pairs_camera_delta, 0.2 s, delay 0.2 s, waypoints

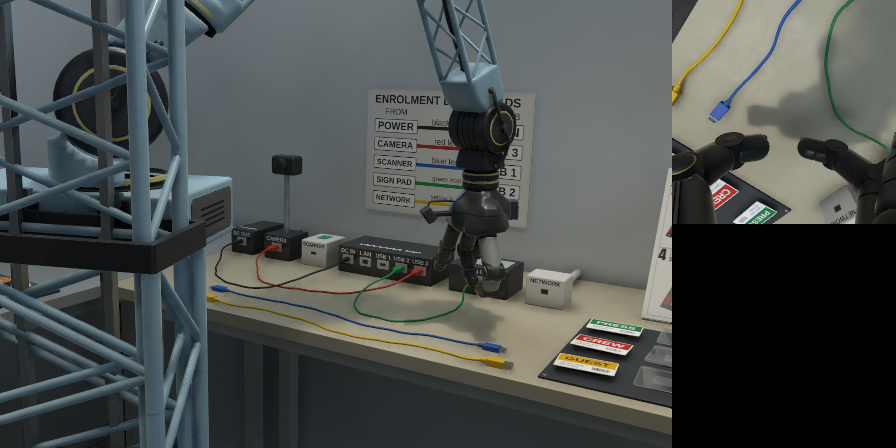R 242 111 1243, 2 97 24, -15 -23 96, 28, tips 0 -27 157, 30 122 160, 0 24 160, -30 125 157. Camera 419, 2 -98 -19

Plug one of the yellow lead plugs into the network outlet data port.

position x=-8 y=+24 z=-79 rotation rx=-1.7 ry=+24.7 rz=+4.6 grip=+1 thumb thumb_x=+0 thumb_y=+0 thumb_z=+0 index index_x=+0 index_y=+3 index_z=-3 middle middle_x=+0 middle_y=+0 middle_z=+0 ring ring_x=+0 ring_y=+0 ring_z=-1
